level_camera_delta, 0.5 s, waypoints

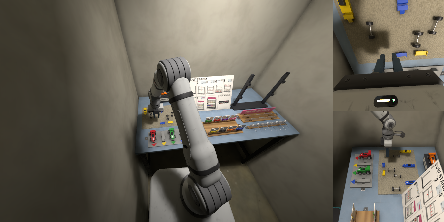R -80 687 567, 0 100 -1, 99 0 12, 19. Base. Head -3 48. Camera 1563, 0 74 67, 100 0 0

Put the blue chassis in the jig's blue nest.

R524520624501500500500
